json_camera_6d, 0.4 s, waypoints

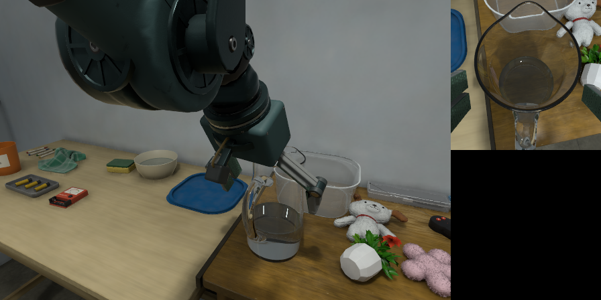R 86 82 499, 32 65 69, 79 21 -57, 162. Camera 1297, -1 -93 -36
{"arm": {"position": [0.086, 0.082, 0.499], "rotation": [0.518, -0.728, 0.449, 0.792, 0.211, -0.572], "gripper": 0.162}}

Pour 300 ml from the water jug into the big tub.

{"arm": {"position": [0.086, 0.096, 0.503], "rotation": [0.425, -0.879, 0.217, 0.790, 0.242, -0.563], "gripper": 0.162}}
